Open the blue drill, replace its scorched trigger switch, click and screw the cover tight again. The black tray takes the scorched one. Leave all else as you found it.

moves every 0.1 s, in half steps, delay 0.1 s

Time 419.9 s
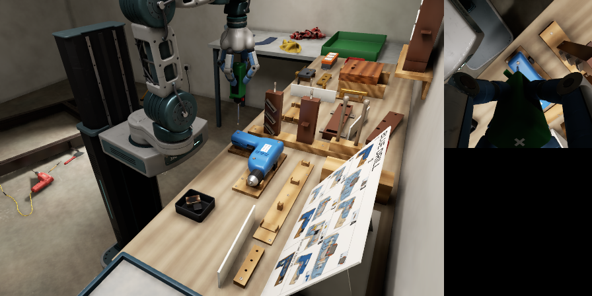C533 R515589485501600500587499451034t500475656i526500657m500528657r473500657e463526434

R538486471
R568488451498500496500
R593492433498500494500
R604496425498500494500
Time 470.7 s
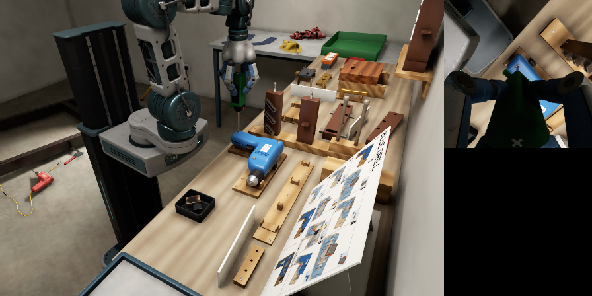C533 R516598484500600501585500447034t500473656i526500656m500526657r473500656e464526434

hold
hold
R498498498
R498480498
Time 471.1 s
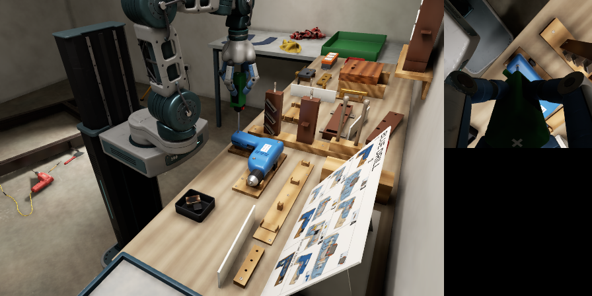C533 R516598484500600501585500447034t500473656i526500656m500526657r473500656e464526434

R500468500
R500464500
R506470496
R519476491
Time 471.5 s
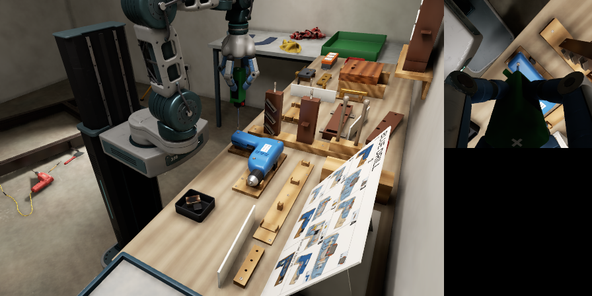C533 R515593484500600500585500447034t500473656i526500656m500526657r473500656e464526434

R556482472
R594486451
R617494436
R617498435
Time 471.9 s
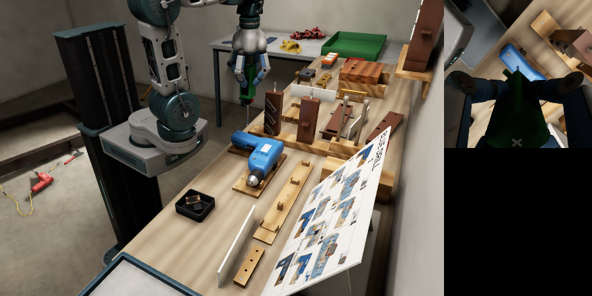C533 R529589477499600500585501447034t500473656i526500656m500526657r473500656e470525440

R600500445
R577504460
R544506479
R517506493
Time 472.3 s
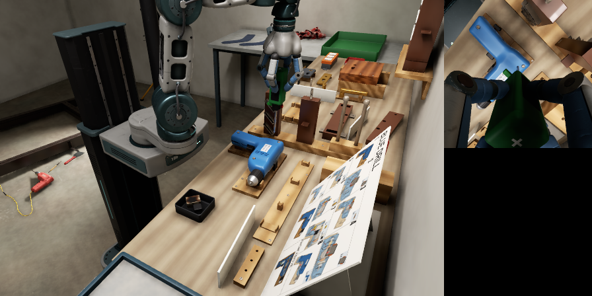C533 R548590466499600500585501447034t500473656i526500656m500526657r473500656e481527443

R502504500
hold
hold
hold
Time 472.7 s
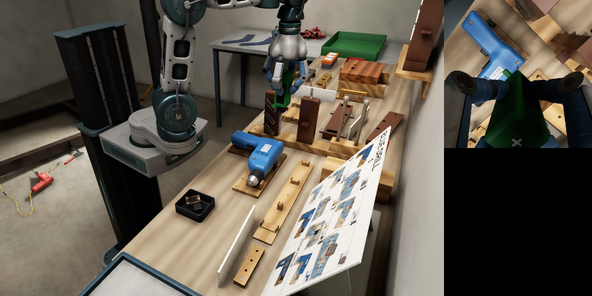C533 R549591466499600500585501447034t500473656i526500656m500526657r473500656e481527443

R498502502
R498512502
R498520502
R500526500
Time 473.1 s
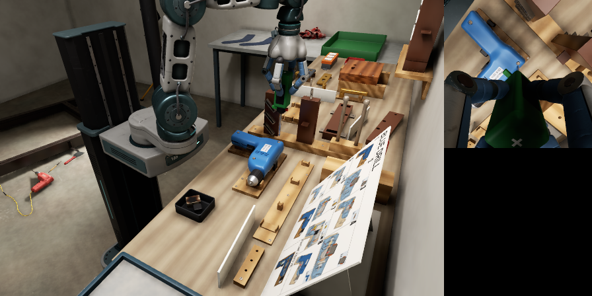C533 R549593466500600500585500447034t500473656i526500656m500526657r473500656e481527443

R500528500
R500528500
R500524500
R498520500
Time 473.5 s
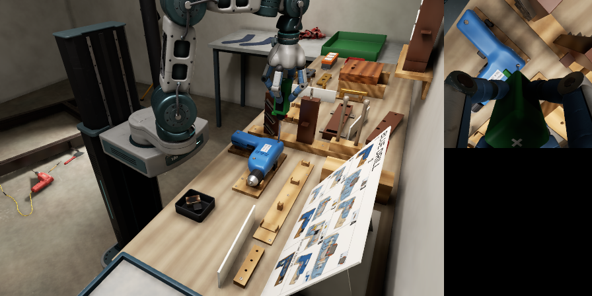C533 R549598466500600500585500447034t500473656i526500656m500526657r473500656e481527443

R498522500
R500520498
R500518498
hold
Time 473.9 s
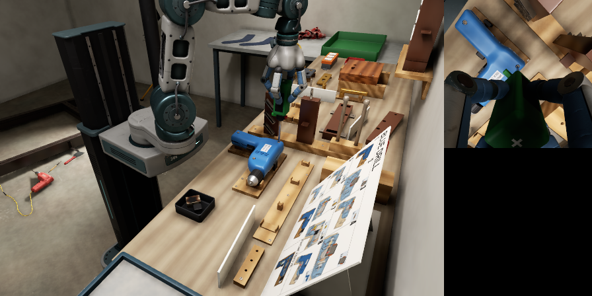C533 R549598466500600500584500446034t500473656i526500656m500526657r473500656e481527443

hold
hold
hold
hold
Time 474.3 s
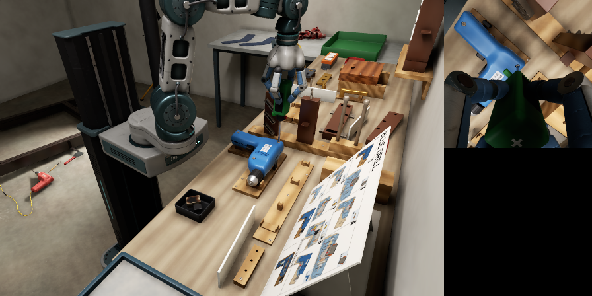C533 R549598466500600500582500443034t500473656i526500656m500526657r473500656e481527443

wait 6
R500514500500492502500
R500510500500494502500
R500504500500496500500
R500500500500496500500
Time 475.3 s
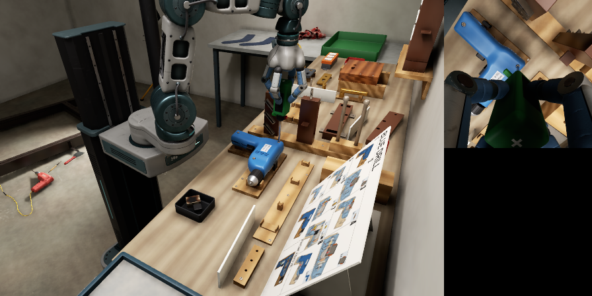C533 R549598466500600500582500443034t500473656i526500656m500526657r473500656e481527443

R500496500500496500500
R500490500
R500486500
R500480502
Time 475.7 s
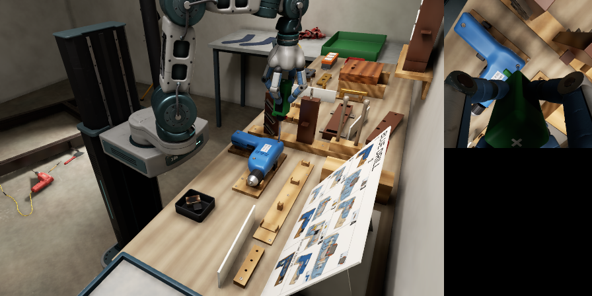C533 R549598466500600500581500442034t500473656i526500656m500526657r473500656e481527443

R500476502
R498476500
R498490498
R500492500
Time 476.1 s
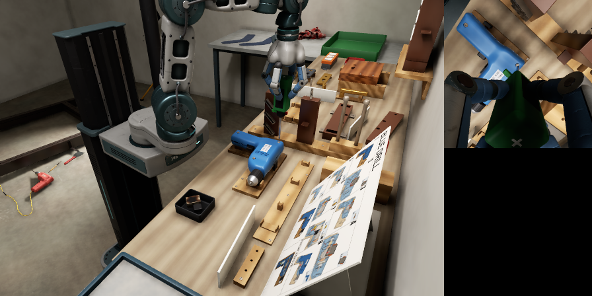C533 R549594466500600501583500444034t500473656i526500656m500526657r473500656e481526443

hold
hold
hold
hold
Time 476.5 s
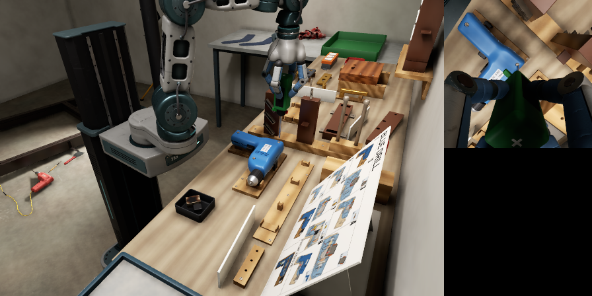C533 R549594466500600500583500444034t500473656i526500656m500526657r473500656e481526443

hold
R500504498500500502500
R500512498
R500516498
R498516500
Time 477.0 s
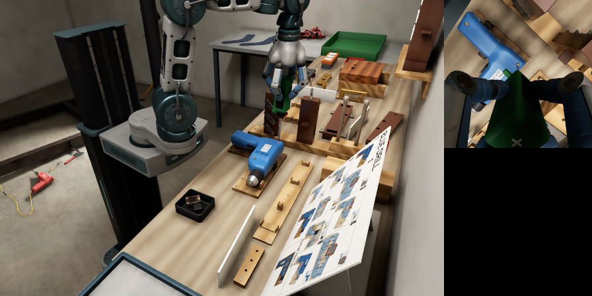C533 R549596466499600500583501444034t500473656i526500656m500526657r473500656e481527443

R498516500
R500518500
R500516500
R500520498
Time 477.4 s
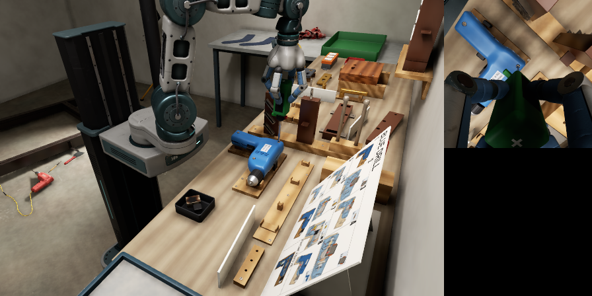C533 R549598466500600501583500444034t500473656i526500656m500526657r473500656e481527443

R500518498
hold
hold
hold
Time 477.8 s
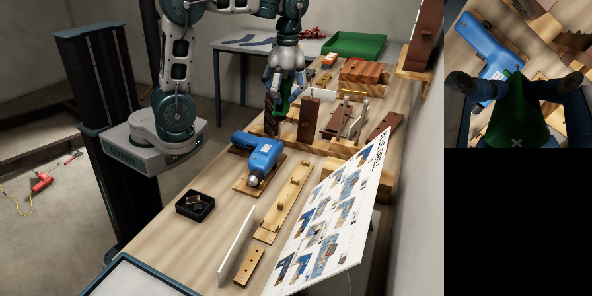C533 R549598466500600501583500444034t500473656i526500656m500526657r473500656e481527443

R500516500
hold
hold
hold
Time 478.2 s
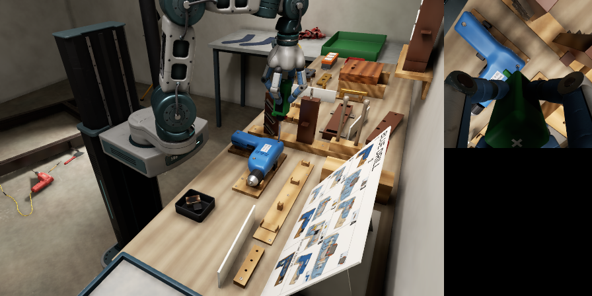C533 R549598466500600501583500444034t500473656i526500656m500526657r473500656e481527443

hold
R500518498
hold
R500516498
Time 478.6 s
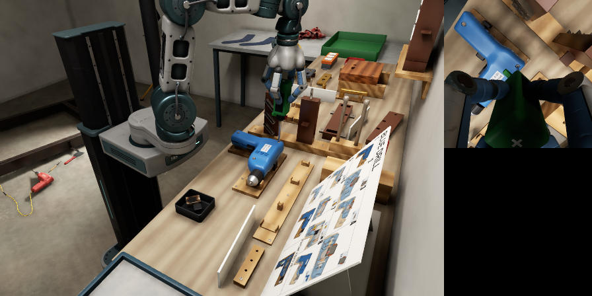C533 R549598466500600501583500444034t500473656i526500656m500526657r473500656e481527443

hold
hold
hold
hold
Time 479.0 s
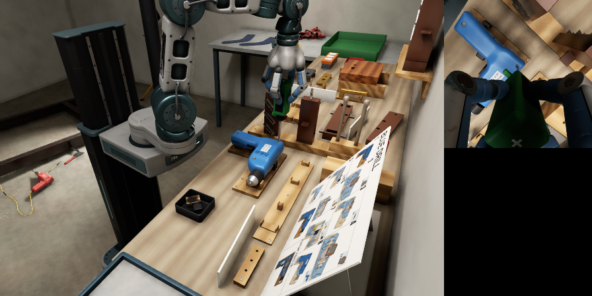C533 R549598466500600501583500444034t500473656i526500656m500526657r473500656e481527443

hold
hold
hold
hold
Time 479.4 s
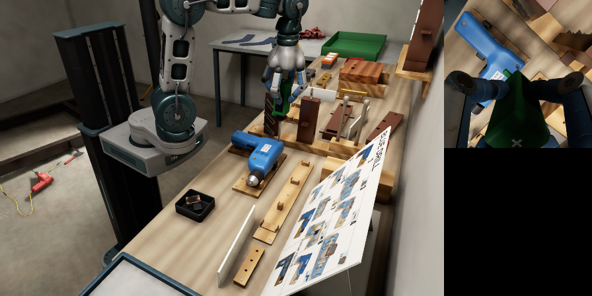C533 R549598466500600501583500444034t500473656i526500656m500526657r473500656e481527443

hold
hold
hold
hold
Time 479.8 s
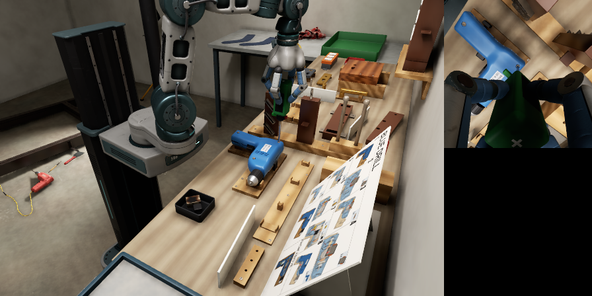C533 R549598466500600501583500444034t500473656i526500656m500526657r473500656e481527443

hold
hold
R500516498500500502500
hold
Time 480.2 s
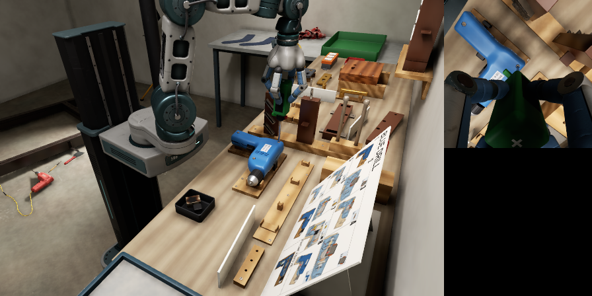C533 R549598466500600501583500444034t500473656i526500656m500526657r473500656e481527443

hold
hold
R500516500
hold
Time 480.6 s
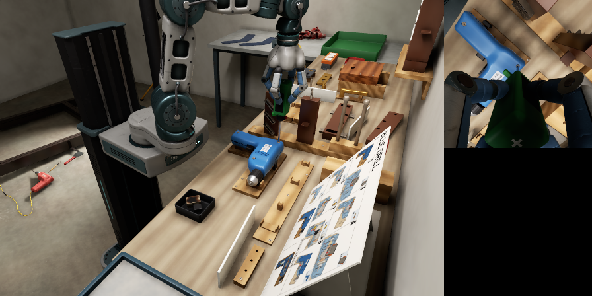C533 R549598466500600501583500444034t500473656i526500656m500526657r473500656e481527443

hold
hold
hold
hold
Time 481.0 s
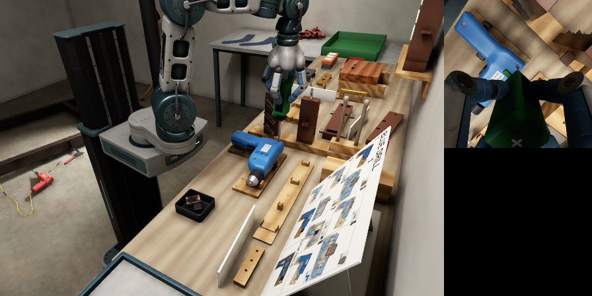C533 R549598466500600501583500444034t500473656i526500656m500526657r473500656e481527443

hold
hold
hold
hold
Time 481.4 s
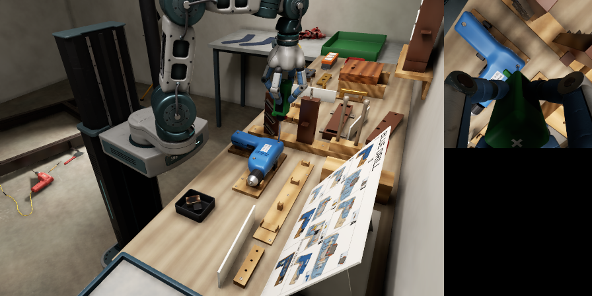C533 R549598466500600501583500444034t500473656i526500656m500526657r473500656e481527443

hold
hold
hold
hold
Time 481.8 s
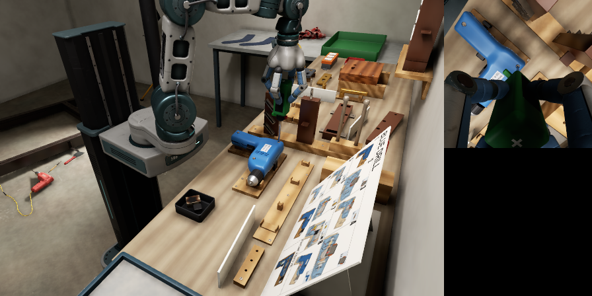C533 R549598466500600501583500444034t500473656i526500656m500526657r473500656e481527443

hold
hold
hold
hold
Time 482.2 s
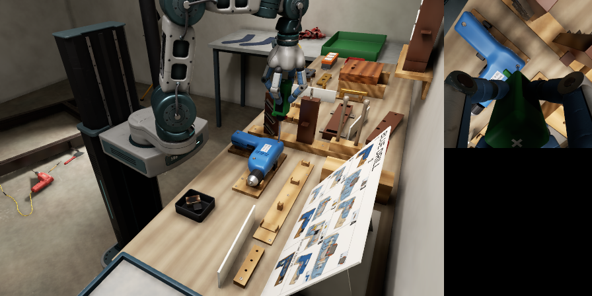C533 R549598466500600501583500444034t500473656i526500656m500526657r473500656e481527443

hold
hold
R500514498
R500500498
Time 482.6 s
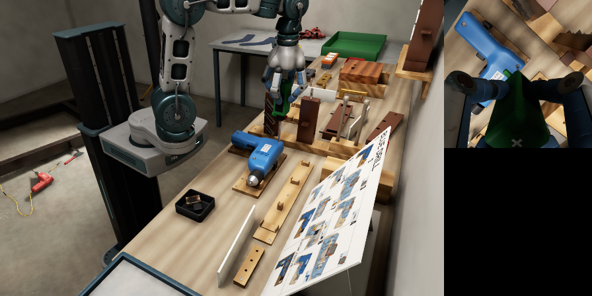C533 R549598466500600501583500444034t500473656i526500656m500526657r473500656e481527443

R500484500
R500470500
R498464500
R504472496
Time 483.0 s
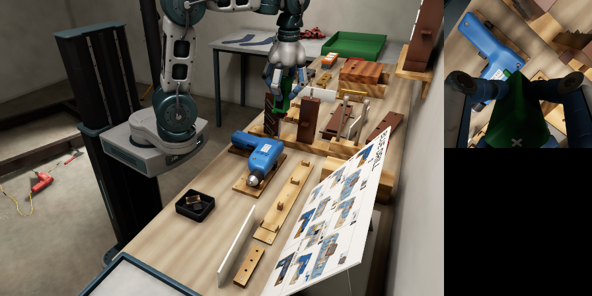C533 R549594466499600501583501444034t500473656i526500656m500526657r473500656e481527443

R515480487500500498500
R545486459498498496500
R575492429498496494500
R597498413498496494500
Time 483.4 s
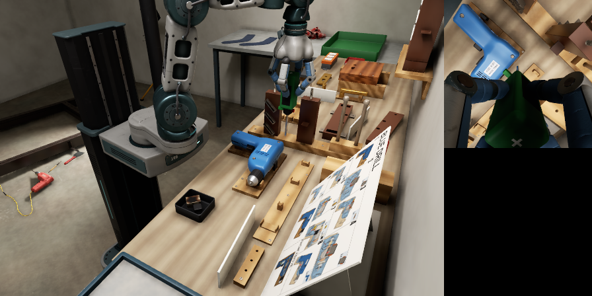C533 R558590458502600500584499445034t500473656i526500656m500526657r473500656e486528443

R601502407497496492500
R601504407497494492500
R597506413497494492500
R582508426496496494500
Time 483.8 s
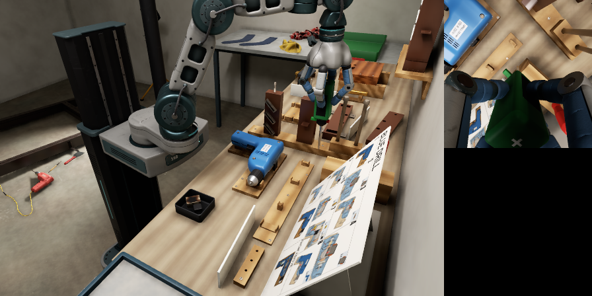C533 R576591441505600499585495448034t500473656i526500656m500526657r473500656e499532442

R560508446496496494500
R532504472
hold
hold
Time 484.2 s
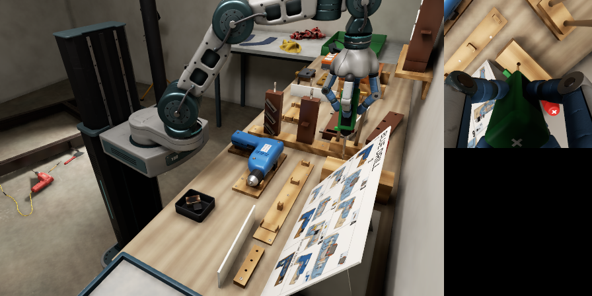C533 R587592431508600498586492450034t500473656i526500656m500526657r473500656e511537441

hold
hold
R500510500500500498500
R502522502500500496500
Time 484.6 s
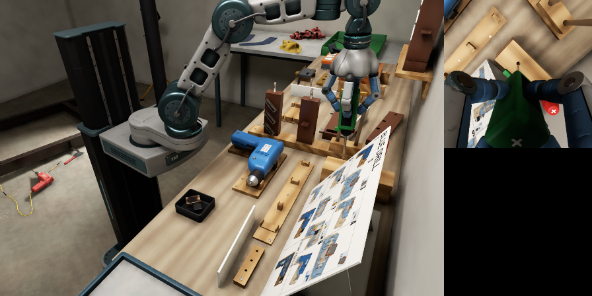C533 R587593432509600498586491450034t500473656i526500656m500526657r473500656e510537441

R504538500500500498500
R510550499502500504500e515520483
R520564495503500512500e545540485
R527568490505500518500
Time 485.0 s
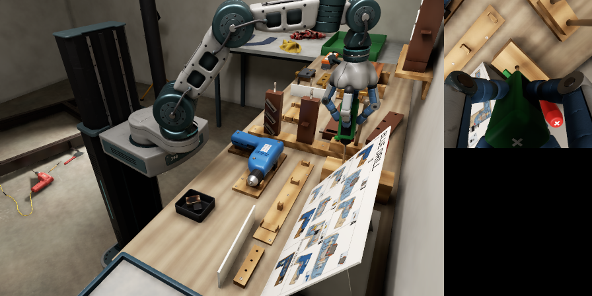C533 R589603431506600498586494450034t500473656i526500656m500526657r473500656e514541438

R520562495
R508548501502500504500
R498524500
hold
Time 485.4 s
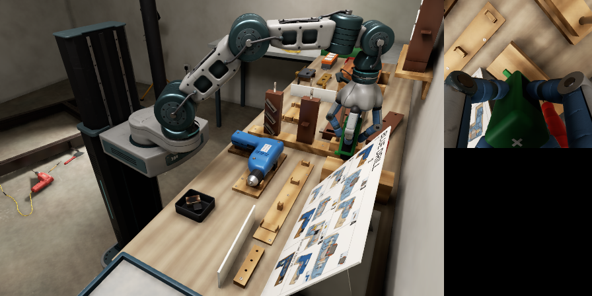C533 R592614431500600500586500450034t500473656i526500656m500526657r473500656e520547437

R500500500
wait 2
Rt500521490i469500482m500467481r532500482
Rt500501500i499500500m500501500r499500500
R500498500t500498500i502500500m500502500r498500500
R500496500t500496500i504500500m500504500r496500500
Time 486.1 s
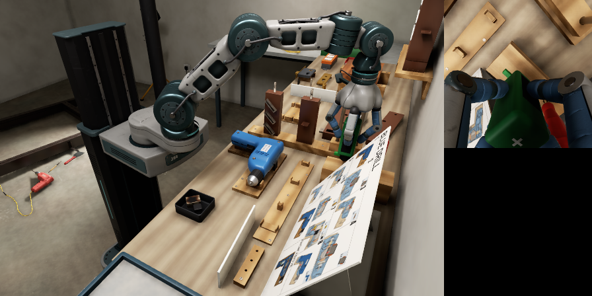C533 R592614431500600500586500450039t500471656i529500657m500529657r471500657e520546437

R500488500500500498500t500489500i511500500m500512500r490500500
R500474500500500496500t500478500i522500500m500522499r478500500
R498454500499500492500t500483501i518500501m500518500r483500501
R498438500497500488500t500491501i511500500
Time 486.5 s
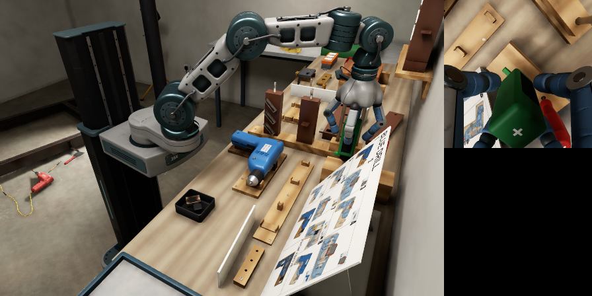C533 R592608431503600500586497450075t500452657i546500657m500546657r454500657e518544437

R498428500495500486500
R494428502495500486500i501500500
R473450512
R452474521
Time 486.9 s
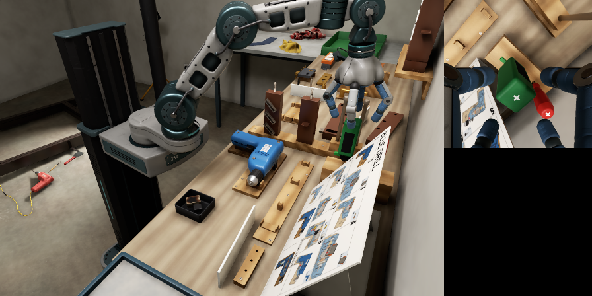C533 R590595432512599497586488450080t500450657i549500657m500549657r451500658e510538440

R461490515
hold
hold
R500502500
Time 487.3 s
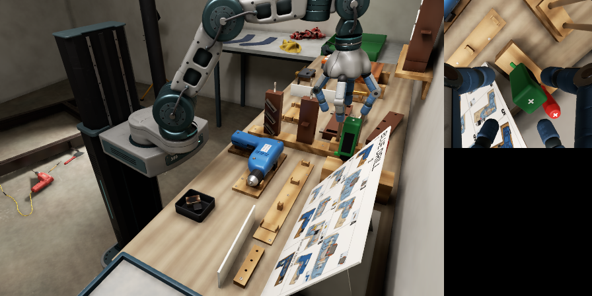C533 R585594434512599497586488450080t500450657i549500657m500549657r451500658e505535440

hold
hold
B496500500
B483500500
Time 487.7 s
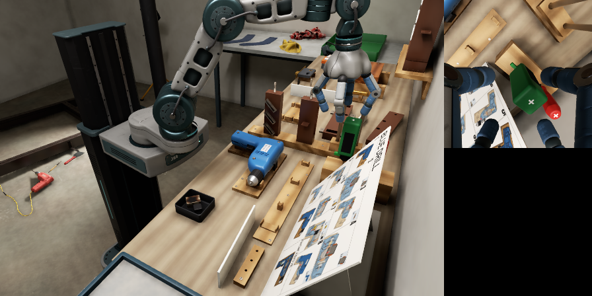C533 R584594434512599497586488450080t500450657i549500657m500549657r451500658e505535440

B468500500
R494494504500500498500 B459500500
R498498502 B459500500
B469500500
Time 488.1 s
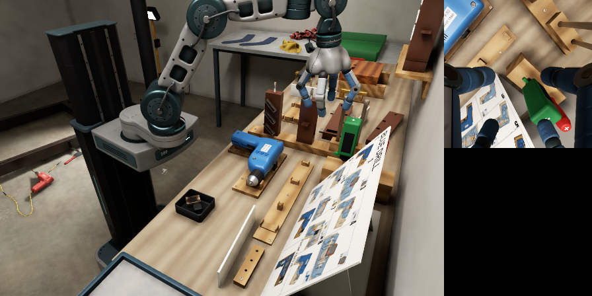C533 R571593444513599497586488450080t500450657i549500657m500549657r451500658e492535450

B484500500
hold
hold
hold
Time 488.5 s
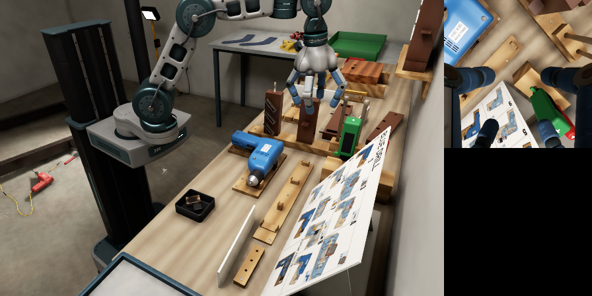C533 R569594446513599497586488450080t500450657i549500657m500549657r451500658e489535452

hold
hold
hold
Rt500499500i502500501m500501500r497500500
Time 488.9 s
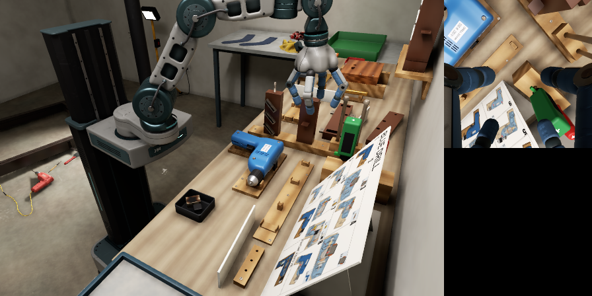C533 R569594446513599497586488450080t500450657i549500657m500549657r451500658e489535452

Rt500490503i518500503m500510503r484500502
Rt500475504i544500499m500526504r460500501
Rt500468501i559500489m500537501r436500486
Rt500469497i549500485m500534497r446500483
Rt500480496i531500485r465500481
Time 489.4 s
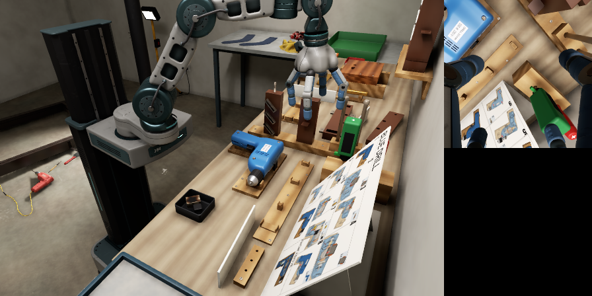C533 R569594446513599497586488450137t500422661i597500656m500578661r402500656e489535452

Ri516500489r483500487
Rt500496499i509500493r492500493
Ri506500494r495500496
R488506497t500510500i505500495m500490500
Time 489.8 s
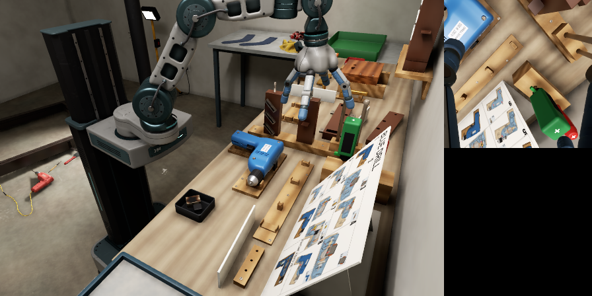C533 R569594446513599497586488450160t500407657i619500643m500593657r378500640e489535452

R463524491502500502500t500512500m500488500
R435544487504500502500t500511500m500488500
R417560488504498504500t500511500m500489500
R410572497504498506500t500512500m500489500
